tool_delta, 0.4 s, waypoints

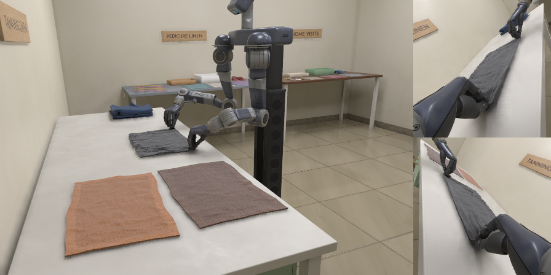R -215 473 1859, -14 94 -32, -39 -35 -85, 0, tips 18 43 126, 22 55 127, 10 58 128, -13 47 121, -28 49 109. L -68 474 1466, -31 94 15, 85 35 -39, 0, tips 16 -46 123, 23 -57 127, 5 -41 121, -12 -47 122, -28 -49 110. Base. Camera 1301, -1 28 96, 100 3 0

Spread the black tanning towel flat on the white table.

R500500500500500500533t497478499i499518499m494515497r500520501l500524500 L500500500500500500530t499526501i498488498m499474503r499478501l499478501 B500500500
